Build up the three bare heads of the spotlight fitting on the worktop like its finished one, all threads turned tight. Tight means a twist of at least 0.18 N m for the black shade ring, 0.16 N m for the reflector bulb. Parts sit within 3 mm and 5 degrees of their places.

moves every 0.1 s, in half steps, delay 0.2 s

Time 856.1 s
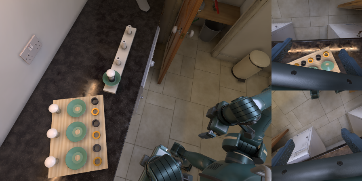C567 R587653278500600499448500415110e652627302 L524651241501600500449500414110e558625180

hold
R500496500 L500496500
R500488500e500488500 L500488500e500488500
R500474500e500472500 L500474500e499472498
R500462500e500460500 L500462500e499460498
R500454500e499456498 L500454500e501458502
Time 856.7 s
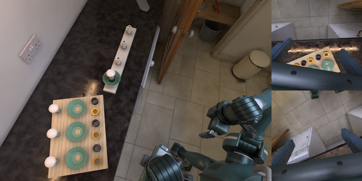C567 R587652279500600499447500415110e652626302 L524650241501600499448500414110e558624180

R500446500e496456497 L500446500e501458506
R500450500e497456499 L500450500e500458504
R500454500e500458500 L500456500e499458503
R500460500e500458500 L500460500e500458500
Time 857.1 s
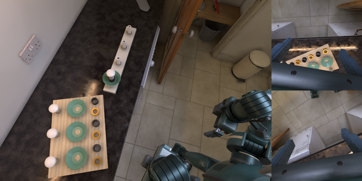C567 R587640279500600499448500415110e652617302 L524638240500600500449500414110e558616181

R500460500e500458500 L500460500e500458500
R500460500e500458500 L500458500e500458500
R500458500e500458500 L500458500e500458500
R500460500e500458500 L500460500e500458500
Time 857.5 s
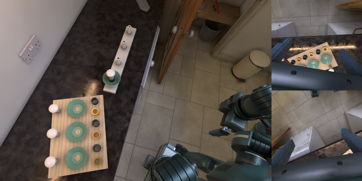C567 R587632279500600499448500415110e652608302 L524630240501600500449500414110e558607181

R500460500e500458500 L500462500e500458500
R500460500e500460500 L500460500e500458500
R500460500e500458500 L500458500e500458500
R500460500e500458500 L500458500e500458500
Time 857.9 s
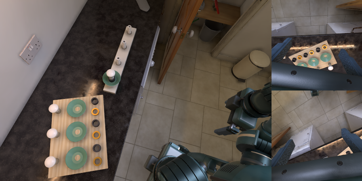C567 R587623279500600499448500415110e652599302 L524621241501600499448500414110e558598181

R500460500e501458502 L500460500e499458498
R500468500e502460504 L500470500e499458494
R500480500e502470504 L500480500e498466492
hold
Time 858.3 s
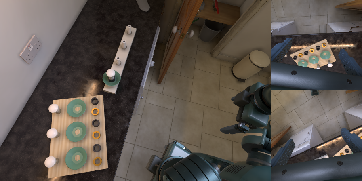C567 R587615279500600499448500415110e652590302 L524613240501600500448500414110e558589181

hold
hold
hold
hold
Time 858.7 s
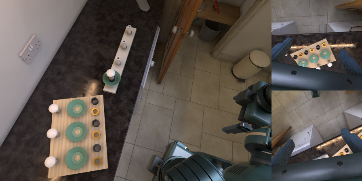C567 R587613279500600499448500415110e652587302 L524611240501600500449500414110e558585180

B501499501
B506497506
B514493514
B523489524
B531484533
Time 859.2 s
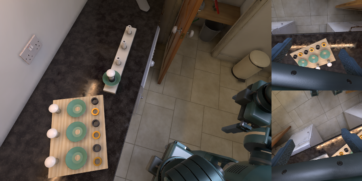C567 R587613279500600499448500415110e651587303 L524611240500600500449500414110e557585180

B539480541
B546477548
B552475554
B558473559
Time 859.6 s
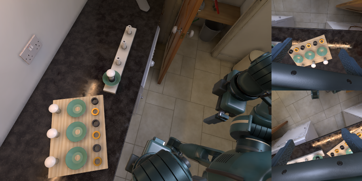C567 R570613287500600500458500409110e634587316 L512611242500600500459500409110e552585185

B560472562
B563472564
B563472565
B562471564
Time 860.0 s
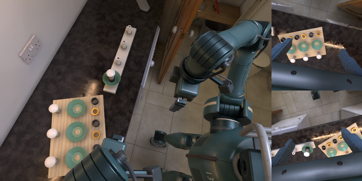C567 R544613296500600499472500404110e600587336 L493611243501600500473500404110e541585193

B561471564
B558473560
B554475556
B548477549
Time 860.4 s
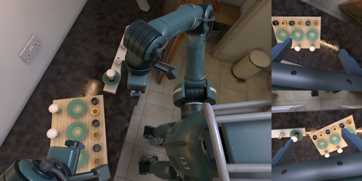C567 R511613301501600500491500400110e558587351 L471611239501600500492500400110e528585199

B541480543
B532484534
B524488526
B516492517
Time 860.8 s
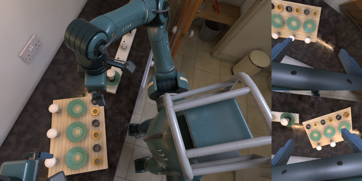C567 R484613301501600500506500400110e524587357 L454611233501600500507500400110e517585203

B508496508
hold
hold
hold
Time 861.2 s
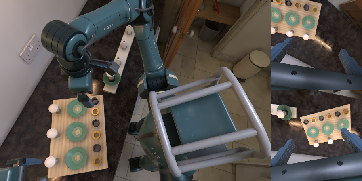C567 R474613299501600500512500401110e511587358 L448611230501600500513500401110e512585203

hold
hold
hold
hold
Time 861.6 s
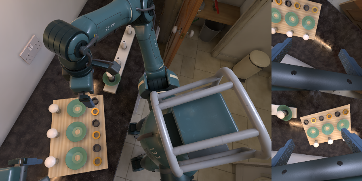C567 R475613299501600500511500401110e511587358 L449611230501600500513500401110e513585203

E495503
E474514
E443531
E409549
E386561
E380565
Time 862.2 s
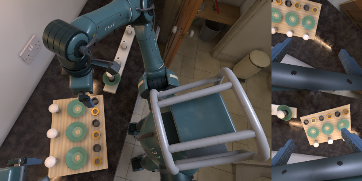C567 R475613299501600500511500401110e511587358 L449611230501600500513500401110e512585203

E391559
E420543
hold
hold
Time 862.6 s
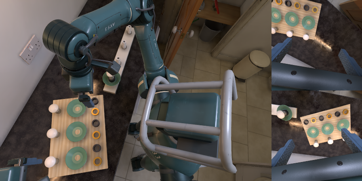C567 R475613299501600500511500401110e511587358 L449611230501600500513500401110e512585203

hold
hold
hold
hold
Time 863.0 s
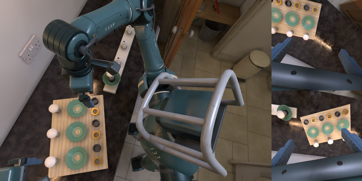C567 R475613299501600500511500401110e511587358 L449611230501600500513500401110e512585203

hold
R496522502500512500496e491510512
R491550505500526500488e479522525
R481582508500544500500e471534534
R476606511500556500491e473538538
R474620512498564501500e468546538
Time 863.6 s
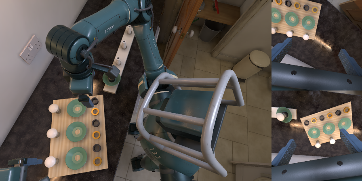C567 R474618300501600500502500400098e509589360 L449611230501600500513500401110e512585203

R476622511498568501491e467546536
R477624512500568500500e464548531
R474624512500568500492e470540521
R474624512498568501500e472536515
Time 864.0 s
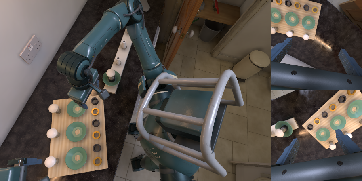C567 R469642302500600500459500409081e502598368 L449611230501600500513500401110e512585203

R476624511498566501492e468540513
R478620510498564501500e465540507
R478618510500560500495e462548505
R481610511500550500500e459558509
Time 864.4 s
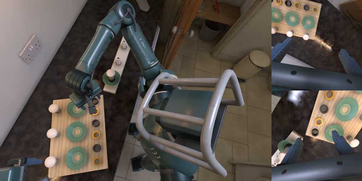C567 R464665304500600500424500435068e495606372 L449611230501600500513500401110e512585203

R486606508498542501500e461564508
R489596504499530503500e465564507
R495588503500518500500e470554500
R498568501500508500500e478536498
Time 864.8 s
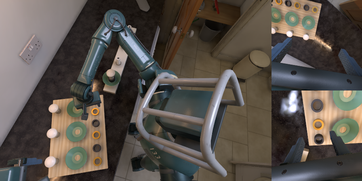C567 R460690306501600500404501471060e487618373 L449611230501600500513500401110e513585203

R498550501e485528497
R500528500e492520502
hold
hold
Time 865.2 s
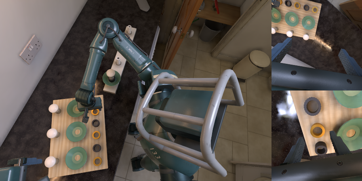C567 R458708307500600500402500482060e482627373 L449611230501600500513500401110e513585203

hold
R499516503500502500500
R497536506e494528506
R498548508e492540507
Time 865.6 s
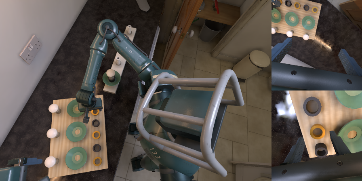C567 R458710307500600500402500482060e481628373 L449611230501600500513500401110e513585203

R498548505e493536508
R499540503e492522498
R500532500e493514499
R500518500e495506496
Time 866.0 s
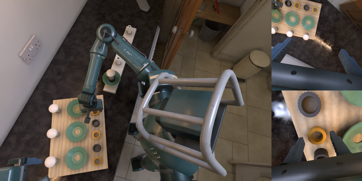C567 R458719308500600500401500483060e480635374 L449611230501600500513500401110e512585203

Re499500498
R500500500
R500498500498500501477
R500500500
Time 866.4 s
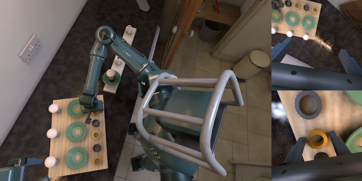C567 R458723308500600500401500483060e479637373 L449611230501600500513500401110e512585204

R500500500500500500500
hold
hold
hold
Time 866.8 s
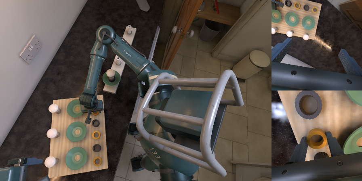C567 R458723308500600500401500483043e479637373 L449611230501600500513500401110e512585204

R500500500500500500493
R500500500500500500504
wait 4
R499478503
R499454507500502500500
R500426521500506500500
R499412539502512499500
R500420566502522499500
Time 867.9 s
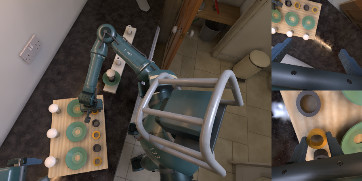C567 R458718309500600500401500484044e481635375 L449611230501600500513500401110e512585204

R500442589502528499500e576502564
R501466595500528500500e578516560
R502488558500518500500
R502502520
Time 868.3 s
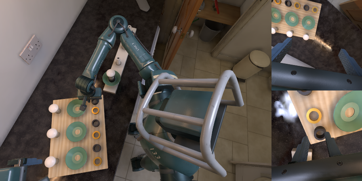C567 R458703319500600500400500495037e494633386 L449611230501600500513500401110e512585203

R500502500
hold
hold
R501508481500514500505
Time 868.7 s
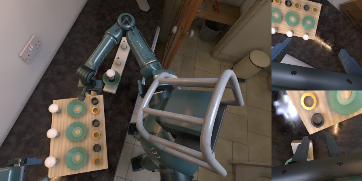C567 R458700329500600499400500505037e500635391 L449611230501600500513500401110e512585203

R500520459500528500516
R499530435500544500500
R500536420499556498510
R500532429497550499500e443482445
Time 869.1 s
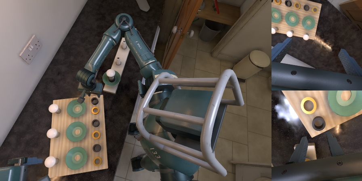C567 R458702325500600500401500515048e496634388 L449611230501600500513500401110e512585203

R501522452498536501500e463488461
R501510477498520501500
hold
hold
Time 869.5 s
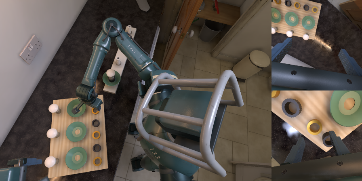C567 R458709311500600500412500548058e484631377 L449611230501600500513500401110e512585204

R500500500
R500504500
R499518498
R499536498
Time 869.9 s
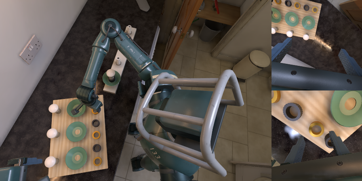C567 R458709310500600500414500550058e484631377 L449611230501600500513500401110e512585203

R499548498500498500500
R500550500
R500542500e490534499
R500532500e492532498
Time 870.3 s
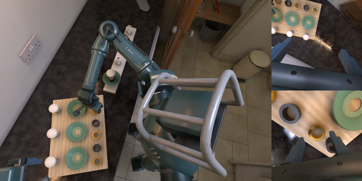C567 R458716310500600500413500550058e482633376 L449611230501600500513500401110e512585203

R500518500
hold
hold
R500500500500500500479
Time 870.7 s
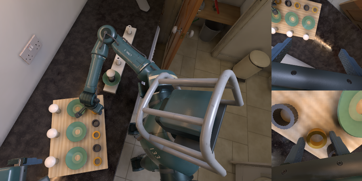C567 R458723310500600500413500550058e480639375 L449611230501600500513500401110e512585204

hold
hold
hold
hold
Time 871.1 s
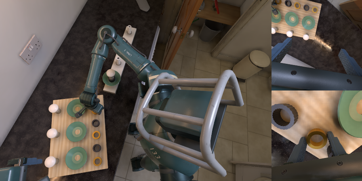C567 R458723310500600500413500550044e480639375 L449611230501600500513500401110e512585204

hold
R501478502500500500494
R501452506500502500500
R498424522501508502500
R497410540502514499500
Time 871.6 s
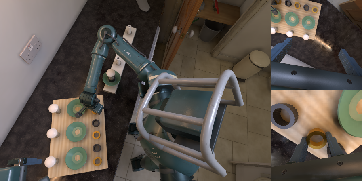C567 R458722310500600500413500550043e481638376 L449611230501600500513500401110e512585204

R499422564502520499500
R499442587502526499500
R503466601500532500500e583522560
R505482609500534500500e588534557
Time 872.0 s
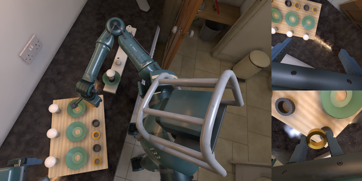C567 R458705318500600500418500557042e490634384 L449611230501600500513500401110e512585204

R509492613503534501500e589546550
R512494619503534501500
R516494621502534499500
R520496621502536499500
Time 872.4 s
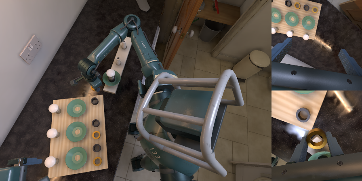C567 R459700337500600499432501573042e509642396 L449611230501600500513500401110e512585203

R526496623504536498500
R529494625504536500500e576560506
R534494625502536499500e571558500
R538494625502534499500e564540497
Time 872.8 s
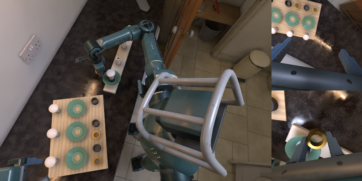C567 R463699365500600499454501589042e528654402 L449611230501600500513500401110e512585203

R543494625502534499500e562514496
R546494623502534499500e560492497
R551494623504534500500e557480496
R553492623504534500500e553466496
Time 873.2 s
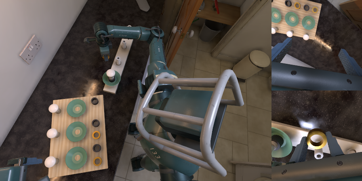C567 R471698391500600499478501598042e542663401 L449611230501600500513500401110e512585203

R559492621502534499500e547464495
R562492619502534499500e534472495
R566492617503534501500e531472494
R572492616503534501500e520482496
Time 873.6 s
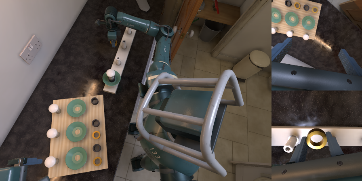C567 R482696416500600499503501600042e554657401 L449611230501600500513500401110e512585203

R577492613502534499500
R581494606502534499500
R582496601502532499500
R577496592502530499500
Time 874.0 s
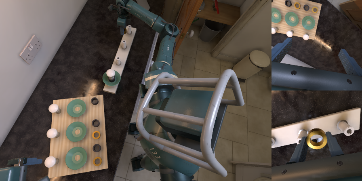C567 R497695440499600499528501596042e558654400 L449611230501600500513500401110e513584203

R558506564504522498500
R534514538504514498500e494506501
R514512517
hold
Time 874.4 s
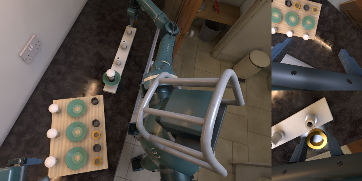C567 R512695458499600499547501588042e558652400 L449611230501600500513500401110e513585203

hold
hold
R500500500
hold
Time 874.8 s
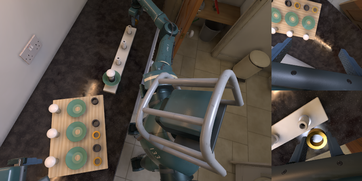C567 R514697461500600500550500587042e557653400 L449611230501600500513500401110e512585204

R492502498
R477508492
R464512488
R458516486
R464516488
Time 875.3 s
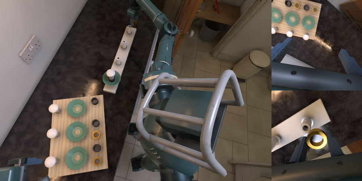C567 R511698460500600500550500587042e556653400 L449611230501600500513500401110e512585204

R475514491
R488512495
R497512499
R500512500
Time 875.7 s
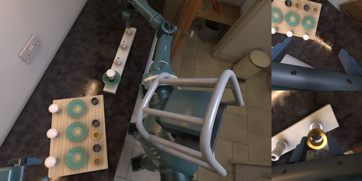C567 R504701457500600500550499587042e553653401 L449611230501600500513500401110e512585204

R501512502
R500510500
hold
R502510499498500501500
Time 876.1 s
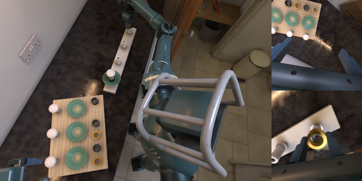C567 R504703457500600501550499587042e553653401 L449611230501600500513500401110e512585204

hold
R503508501
hold
hold
R502502499
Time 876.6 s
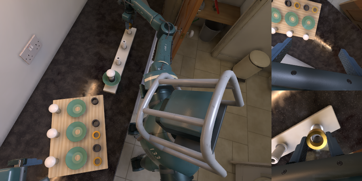C567 R504703457500600501550499587042e554653401 L449611230501600500513500401110e512585204

R502498499
R503496501
R504496500
R504500498
R502504499
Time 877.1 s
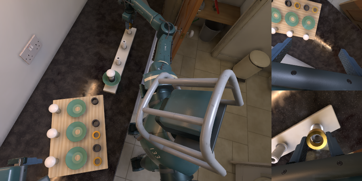C567 R504703457500600500550500587042e554653401 L449611230501600500513500401110e512585204

R500506500
R498508501
hold
hold
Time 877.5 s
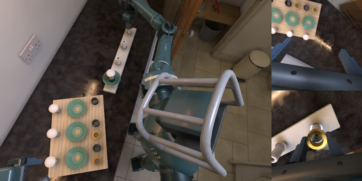C567 R505703457500600500550500587042e554653401 L449611230501600500513500401110e512585204

hold
hold
R499514498
R499532498e504512498
